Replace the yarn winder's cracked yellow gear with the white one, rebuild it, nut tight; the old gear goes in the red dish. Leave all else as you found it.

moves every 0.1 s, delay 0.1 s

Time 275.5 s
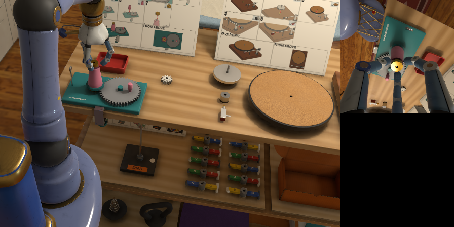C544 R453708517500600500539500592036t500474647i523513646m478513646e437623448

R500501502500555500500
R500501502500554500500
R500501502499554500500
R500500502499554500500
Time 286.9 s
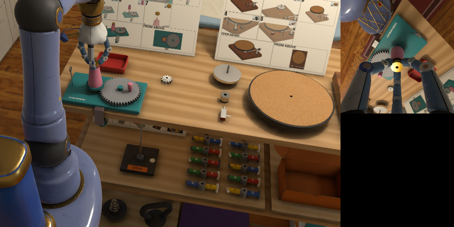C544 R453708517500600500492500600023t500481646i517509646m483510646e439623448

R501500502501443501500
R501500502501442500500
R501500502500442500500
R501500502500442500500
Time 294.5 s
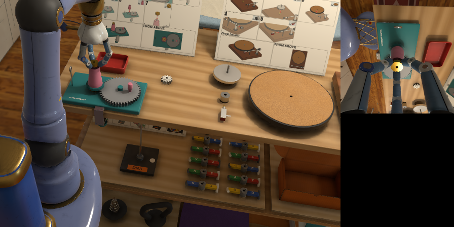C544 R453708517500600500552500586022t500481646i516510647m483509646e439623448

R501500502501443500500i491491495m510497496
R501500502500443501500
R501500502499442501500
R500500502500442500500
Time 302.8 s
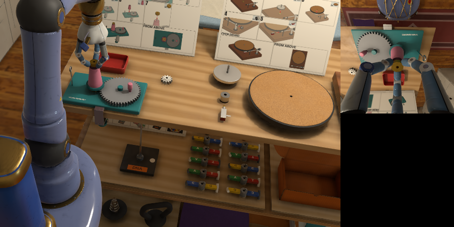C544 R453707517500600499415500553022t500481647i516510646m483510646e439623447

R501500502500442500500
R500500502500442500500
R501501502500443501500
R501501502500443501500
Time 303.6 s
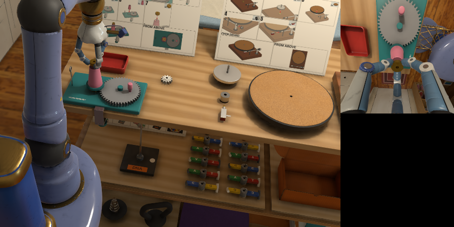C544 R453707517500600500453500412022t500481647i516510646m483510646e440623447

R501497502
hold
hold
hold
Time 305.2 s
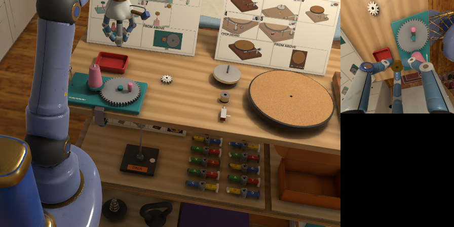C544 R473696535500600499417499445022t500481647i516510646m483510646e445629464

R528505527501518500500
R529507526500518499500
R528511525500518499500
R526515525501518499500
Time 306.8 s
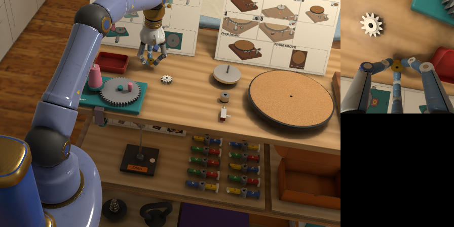C544 R498734557500600500407500538022t500481647i516510646m483510646e458657494

Rt500506498i493495497m507495497
R501502503
hold
Rt500507497
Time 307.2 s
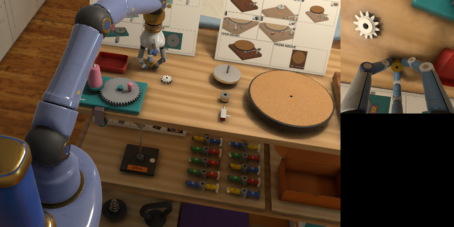C544 R498737557500600500408500539023t500481647i516510646m482510646e459658495

hold
hold
R503502504
hold
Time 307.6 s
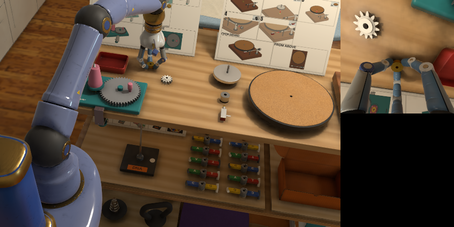C544 R498737557500600500408500539023t500481647i516510646m482510646e459658495

hold
Rt500507497i492494496m508494496
Rt500508496i491494495m509493495
Rt500509496i490493495m511493495
Rt500505499i495497498m505496498
Rt500500501i500500501m500500501
Rt500499500i501501500m499501500
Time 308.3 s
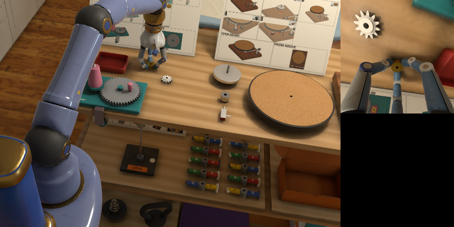C544 R498737557500600500408500539022t500481647i516510646m483510646e459658495

R502501504t500498500i501501500m498501500
Rt500498499i502501499m498501499
Rt500497500i502501500m497501500
Rt500493500i506503500m495503500
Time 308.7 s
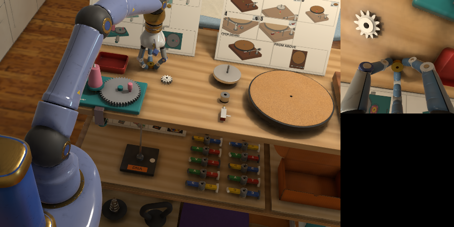C544 R498737557500600500408500539027t500479647i518511647m481511647e459658495

Rt500494500m496502500
R502499503t500498500i502501500m499501500
R502490503t500495500i505502500m496502500
R502478503t500493500i506503500m494503500
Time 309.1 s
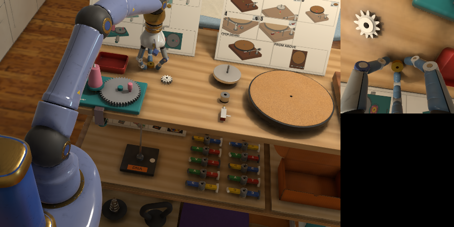C544 R498737557500600500408500539038t500473647i523514647m477513646e459658495

R500464502500504500500e488469480
R498456501499509500500t500497500
R493451497499512500500
R488451491499513500500
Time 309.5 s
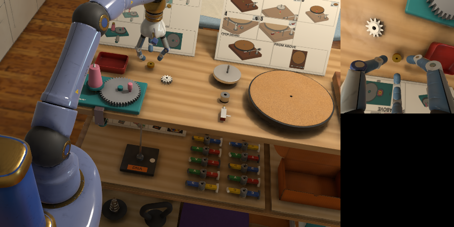C544 R497721556500600500411500546050t500467647i528516647m471516647e456653492

R479456484499513500500
R471464478499513500500
R465475472499514500500
R461484468499514500500
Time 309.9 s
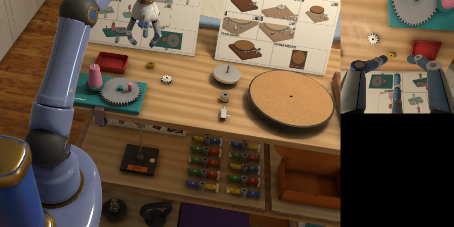C544 R489705549500600500420500560051t500467647i529516647m471516647e450643484

R459492466499514500500
R459497466499513500500
R458500465498513501500
R458502466498514501500
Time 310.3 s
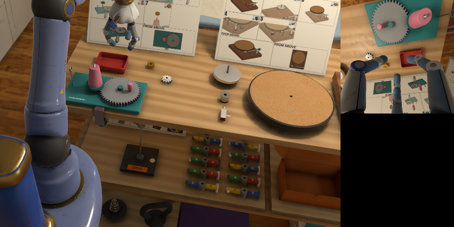C544 R473700534501600501434500575051t500467647i529516647m471516647e440630467

R460507467498514500500
R463513470499513500500
R475524480499513500500
R488534491499513501500
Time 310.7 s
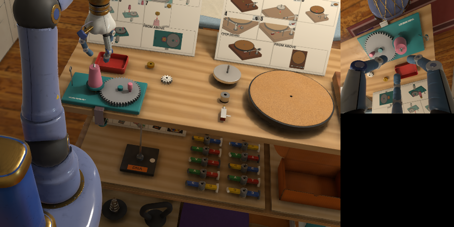C544 R456702520501600501450500587051t500467647i529516647m471516647e436623450

R496537499499509501500
R499532501499505501500
R500524501
R501517502
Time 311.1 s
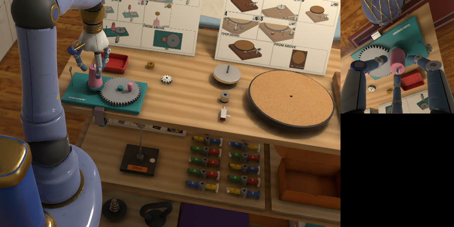C544 R453716517500600500462500593051t500467647i529516647m471516647e436624451

R501509502
hold
R500501502
hold
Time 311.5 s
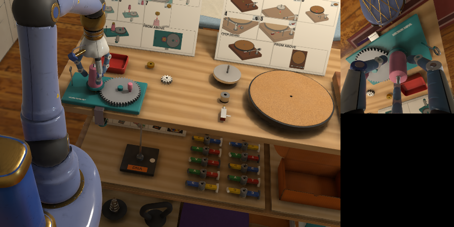C544 R453720517500600500462500593051t500467647i529516647m471516647e435624453

hold
hold
hold
R500500502
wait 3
Rt500506500i496498500m504498500
hold
Rt500506500i496498500m504498500
Rt500506500i496497500m504498500
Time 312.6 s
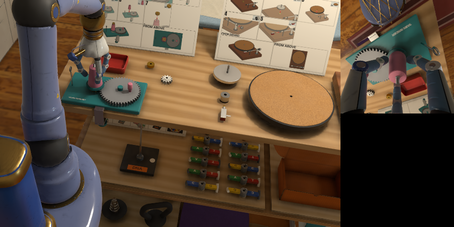C544 R453720517500600500462500593044t500471647i526515647m473515647e435624453

Rt500506500i496497500m504498500
Rt500501500i495497500m504498500
Ri500500499m502499500
Rt500506498i495497498m504498498
Rt500510496i491495496m508496496
Rt500512496i487493495m511494495
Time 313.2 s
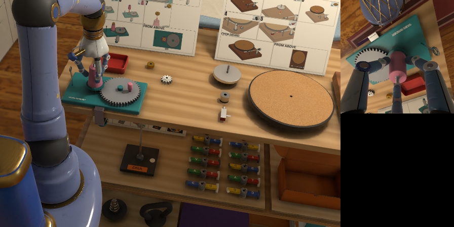C544 R453720517500600500462500593037t500475647i524514647m477513647e435624453

R500497502t500508497i491495496m507496497
R500491502i492494497
R501483503i491494496m508496497
R501476503i492494497m507496497
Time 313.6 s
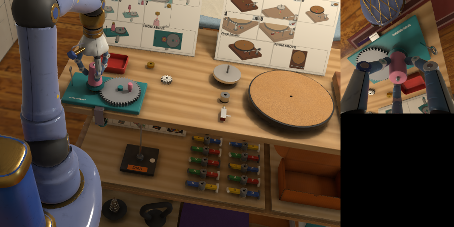C544 R453718517500600500462500593036t500476647i523514646m477513646e436624452

R501471502t500508497m508496497
R501467502500500499500t500509497i490494496m509495497
R500466503t500510496i489493495m510495496
R500467503i488493495m510494496
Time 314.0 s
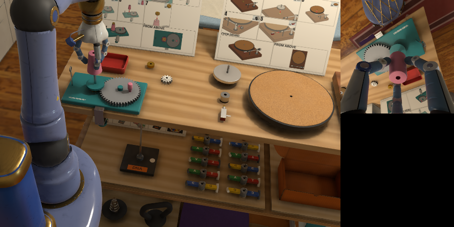C544 R453705517500600500462500593036t500476647i523513647m478513646e436623448

R507468502
R519469500
R533477498
R545489496
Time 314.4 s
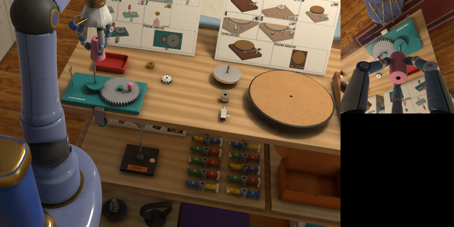C544 R458691516500600500462500593035t500476647i523514646m477513646e437622445

R552498495
R555500494500501500500
R555501494
R554503494500500500500
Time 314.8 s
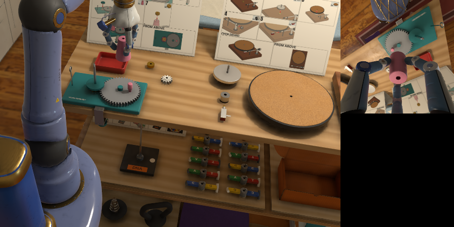C544 R479690514500600500463500593035t500476647i523514646m477513646e440623449

R553508495
R553515495e508501501
R549523495
R542532496
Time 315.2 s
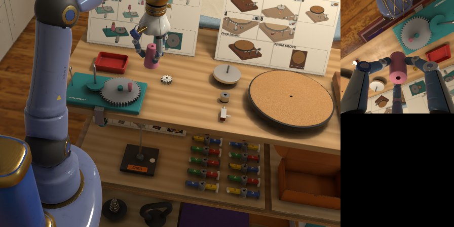C544 R501694511499600500462500593035t500476647i523514646m477513646e445626458

R534540497i489491495m511495496
R525547499
R516548500
R508545500
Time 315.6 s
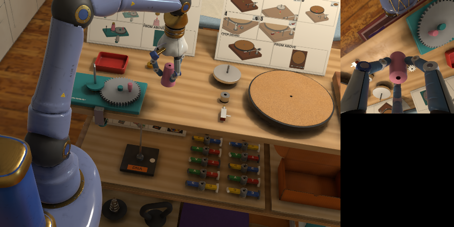C544 R514712509499600499462500593035t500476647i523513646m478513646e452632467

R504540501
R501533502
R501526501
R501518501
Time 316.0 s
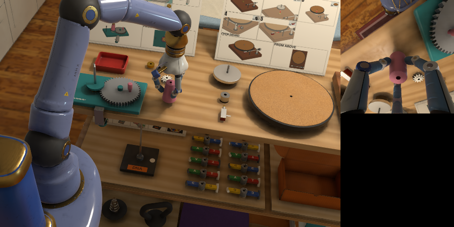C544 R515727509500600499462501593035t500476647i524513646m478513646e455635472

R501511502
hold
hold
R501501501i488493495m510493496
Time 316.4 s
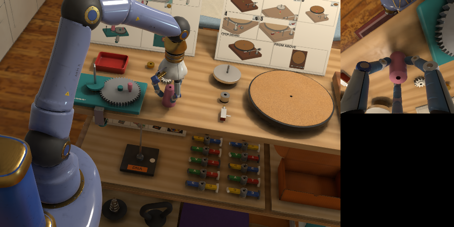C544 R515731509500600500462500593035t500476647i524513646m478513646e456636474

hold
Rt500505498i494496498m505497498
R501499502t500501500i500499500m500501500
Rt500499500i501500500m500501500
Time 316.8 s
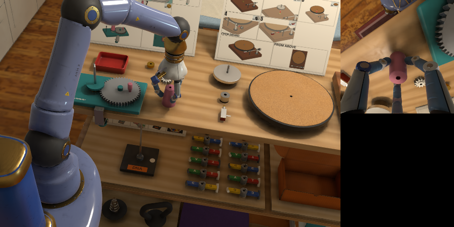C544 R515731509500600500462500593036t500476647i523514647m477513646e456636473

Rt500498500i502500500m499501500
Rt500498500i502501500m498501500
Rt500497500i502501500m498501500
Rt500493500i505503500m495503500
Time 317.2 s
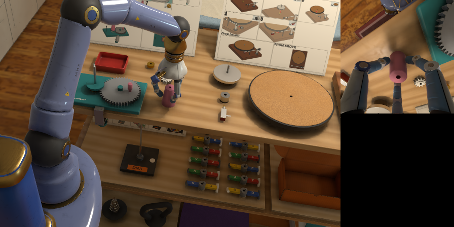C544 R515731509500600500462500593041t500473647i526514647m476514646e456636473

Ri503502500m496502500
hold
R502501501
Rm499500500
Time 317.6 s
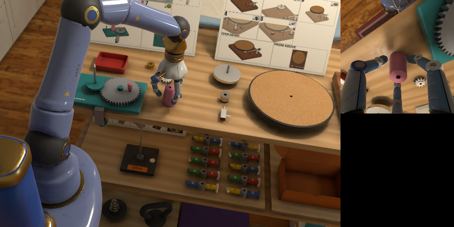C544 R515731509500600500462500593050t500467647i529516647m472517646e456636473

hold
hold
R501490501t500495500i504503500m495503500
R502477501t500489500i509506500m491505500
R501463502m491505500
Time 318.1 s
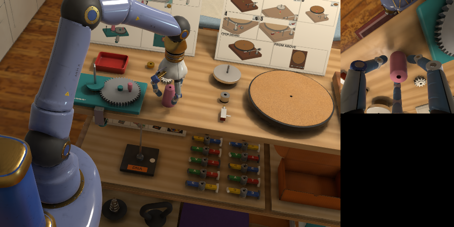C544 R515729509500600500462500593053t500466647i530517647m470517647e455636473

R500455503e485480470
R492451503e482479467
R482453504
R468464506
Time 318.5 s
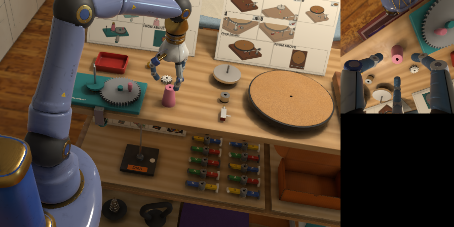C544 R514711509500600500462500593072t500456647i538522647m462522647e452632467

R457477508
R449489510
R447497510
R446500510
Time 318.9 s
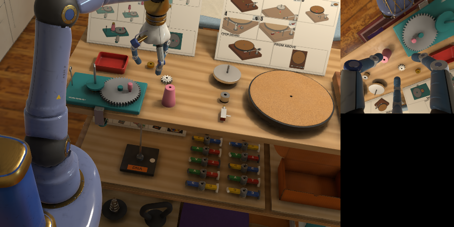C544 R497700511501600500462500593072t500456647i538522647m462522647e444626458

R446501509
R446501509
R446501510
R448504510
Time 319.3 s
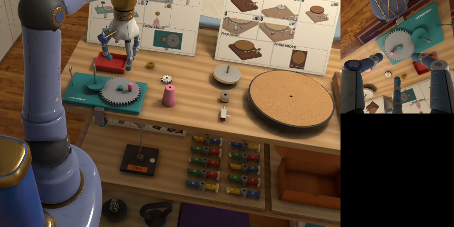C544 R474700514501600500463500593072t500456647i538522647m462522647e439623449

R452511509
R468524506
R484535504
R495541503
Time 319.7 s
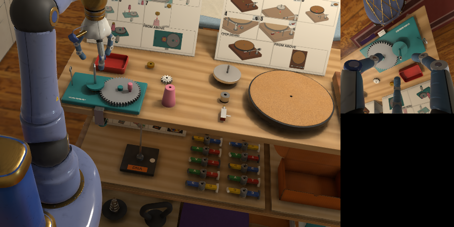C544 R454705517500600500463500593072t500456647i538522647m462522647e436622447

R499542502
R501537501500500500500
R501532501
R501524501
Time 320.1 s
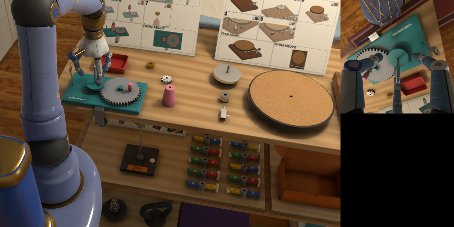C544 R453722517500600500462500593072t500456647i538522647m462522647e435624454

R501517502
R501509501
R501504502
hold
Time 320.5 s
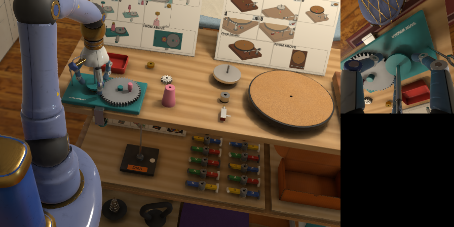C544 R453729517500600500463500593072t500456647i538522647m462522647e435625457

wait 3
R500500503
hold
R500501502
R500501502
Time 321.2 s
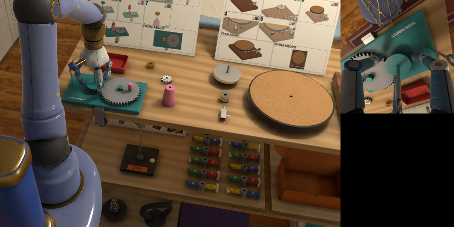C544 R453729517500600500463500593072t500456647i538522647m462522647e435625457

hold
Rt500503500i497498500m502499500
Rt500505500i495497500m504498500
Rt500505500
Rt500506500i495497500m504498500
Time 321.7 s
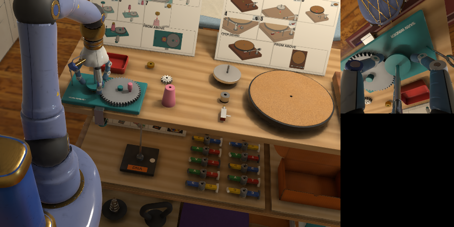C544 R453729517500600500462500593066t500459647i535521647m464521647e435625457

Rt500506500i495497500m504498500
Rt500506500i495497500m504498500
Rt500501500i499499500m504497500
R501501502m501499500
Rt500505499i494496498m504498499
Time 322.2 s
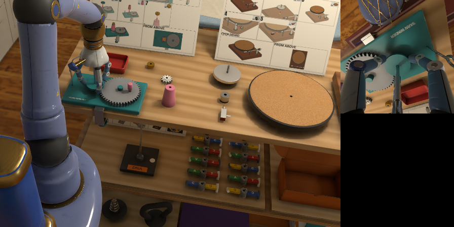C544 R453729517500600500462500593057t500464647i532519647m468518647e435625457

Rt500509498i489494497m508496498
R501500502t500512497i486492496m511494497
R501494502i487492496
R501485502t500510497
R501476502m511493497
R501470502
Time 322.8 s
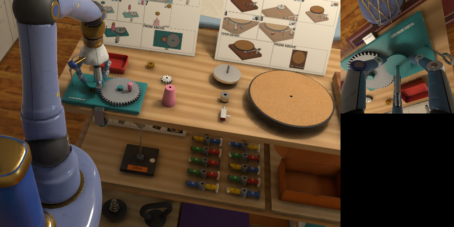C544 R453726517500600500462500593055t500466647i531518647m469518647e435625455

R501466503
R501465503
R501464503
R502464504
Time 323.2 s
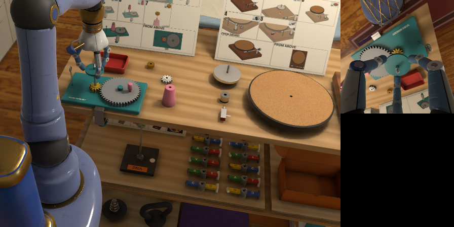C544 R453712517500600500463500593055t500465647i531518647m469518647e436623449

R509467509
R517472517
R528483527
R536495533
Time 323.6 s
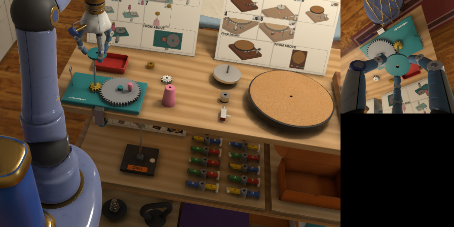C544 R456698520500600500463500593055t500465647i531518647m469518647e436623449

R540501536e503507519
R541501537
R541502537
R542505537
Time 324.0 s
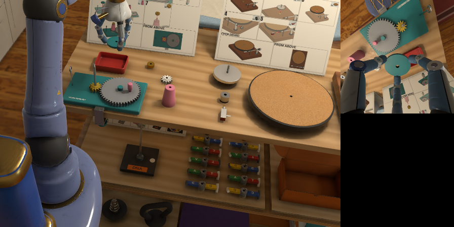C544 R471696533500600499462501593055t500465647i531518647m469518647e438630467

R540511537
R538518536i488491496m511495497
R535527533502501499500
R531534529
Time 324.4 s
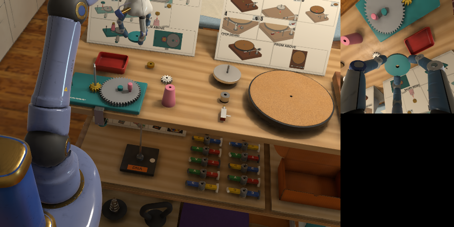C544 R487700547500600499462501593055t500465647i531518647m469518647e447642484

R524541523
R518545518
R512544512
R507540508
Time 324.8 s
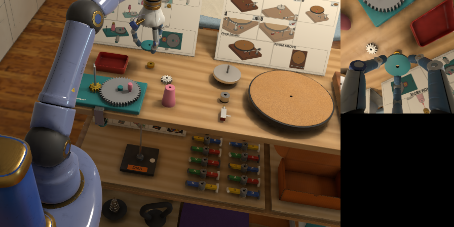C544 R496716556500600500463500593055t500465647i531518647m469519647e454654493

R504533505500500500500
R502527504
R502520504
R501514504
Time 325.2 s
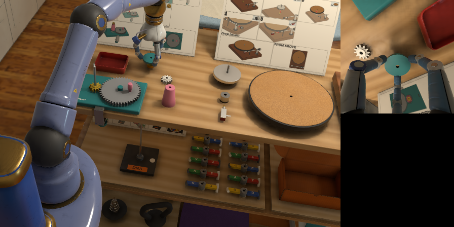C544 R498731557500600500463500593055t500465647i531518647m469519647e455658495

R502507504i487493496m510493496
hold
hold
hold
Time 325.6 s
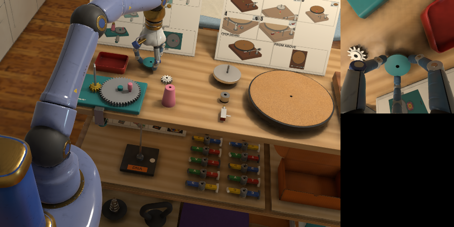C544 R498734557500600500463500593055t500465647i531518647m469518646e455659496

R501500503t500505499i494496499m506497499
R501499503t500499500i500499500m501500500
R502497503i501500500m499501500
R502495504t500498500i501501500m499501500
